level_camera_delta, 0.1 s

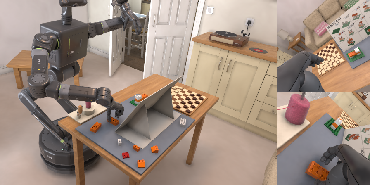R -84 739 1007, -1 100 0, 57 0 82, 46, tips 15 16 124, 23 77 125, 6 77 125, -10 40 66, -22 39 59. L -26 358 1495, 0 100 0, -82 0 57, 96, tips 15 12 123, 21 -106 124, 4 -106 125, -13 -107 122, -28 -104 102. Base. Camera 785, 4 49 87, 100 -8 0

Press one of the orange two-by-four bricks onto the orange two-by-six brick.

R501512501500500500501t499500500i500500500m500501500r500500500l500500500 L500500500 B500500500
